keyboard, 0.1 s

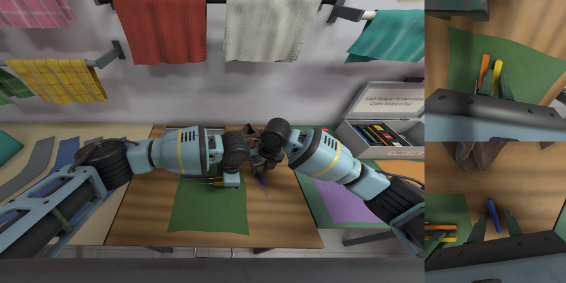R 187 504 296, 1 100 -1, 98 -1 19, 40. L 57 504 243, -1 100 0, -1 0 -100, 14. Base. Head 0 48. Camera 1310, 0 74 67, 100 0 0

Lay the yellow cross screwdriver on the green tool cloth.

R> a1 f4 L> f4 x4
